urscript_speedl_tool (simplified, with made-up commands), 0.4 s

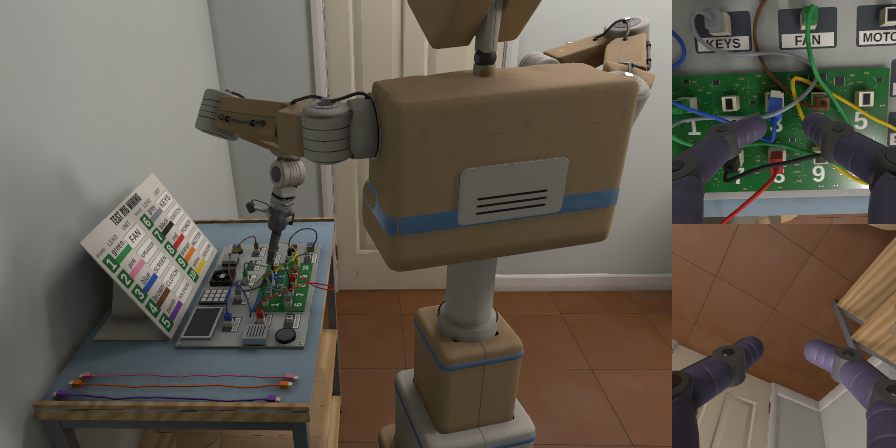R 438 541 1277, -8 98 16, -89 0 -45, 26, tips 0 -21 146, 0 21 147. L -198 670 1175, -26 97 1, 5 0 100, 22, tips 0 20 146, 0 -19 147. Base. Camera 772, -2 45 89, 100 5 0

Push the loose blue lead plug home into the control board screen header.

right: speedl(in_tool([0.000, 0.000, 0.000, 0.00, 0.00, 0.00]), a=5)
right: rq_move(203)
right: set_thumb([0.000, 0.000, 0.000])
right: set_index([0.000, 0.000, 0.000])
left: speedl(in_tool([-0.053, -0.017, 0.072, 0.15, 0.17, 0.26]), a=5)
left: rq_move(255)
left: set_thumb([0.000, -0.020, -0.006])
left: set_index([0.000, 0.020, -0.007])
set_base([0.000, 0.000, 0.000])
